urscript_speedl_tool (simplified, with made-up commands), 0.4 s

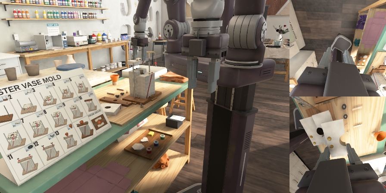R -40 202 1273, -6 100 4, -81 -7 58, 55. L 139 151 494, 1 100 1, -76 0 65, 42. Base. Camera 1307, -1 34 94, 100 3 0

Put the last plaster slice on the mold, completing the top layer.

right: speedl(in_tool([0.043, -0.195, 0.016, -0.10, 0.01, -0.12]), a=5)
right: rq_move(126)
left: speedl(in_tool([0.000, -0.003, 0.000, 0.00, 0.00, 0.00]), a=5)
left: rq_move(141)
set_base([0.000, 0.000, 0.000])
